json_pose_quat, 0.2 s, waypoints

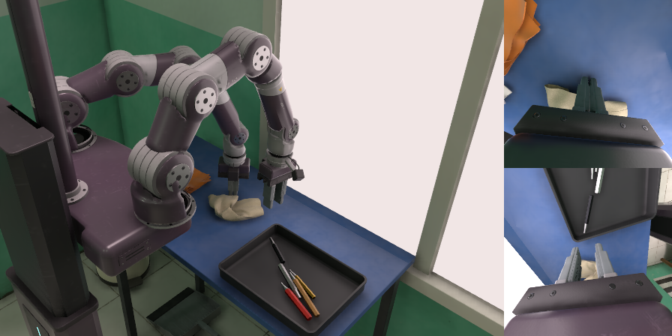R 413 -192 148, -10 0 -99, -99 9 10, 29. L 482 34 13, -2 3 -100, 66 -75 -3, 3. Base. Camera -444 -913 1041, 60 56 -58, 69 -72 1
{"right": {"position": [0.413, -0.192, 0.148], "rotation": [0.038, 0.674, -0.737, -0.036], "gripper": 0.029}, "left": {"position": [0.482, 0.034, 0.013], "rotation": [0.016, -0.935, -0.355, 0.007], "gripper": 0.003}, "base": [0.000, 0.000, 0.000]}

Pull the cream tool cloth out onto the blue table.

{"right": {"position": [0.413, -0.191, 0.148]}, "left": {"position": [0.480, 0.037, 0.011], "rotation": [0.015, -0.934, -0.357, 0.005], "gripper": 0.000}}
